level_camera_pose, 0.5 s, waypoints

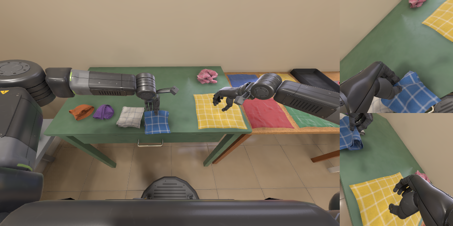R 257 464 394, 0 100 0, -57 0 82, 33, tips 15 23 124, 21 71 126, 4 72 125, -13 72 122, -28 74 109. L -70 483 374, 0 97 -24, 0 -24 -97, 0, tips 14 -37 125, 22 -51 126, 4 -51 126, -12 -47 122, -28 -50 109. Base. Head 0 52. Camera 1416, 0 80 60, 100 0 0
R564616348500600500443500582033t500500500i500500500m500500500r500500500l500500500 L483621343500597476500476403000t500500500i500500500m500500500r500500500l500500500 B500500500 E500500

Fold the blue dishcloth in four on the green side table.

R564616348500600500444500583034 L483628352500593463500463407000t504467484i497519491m501510495 B501500500
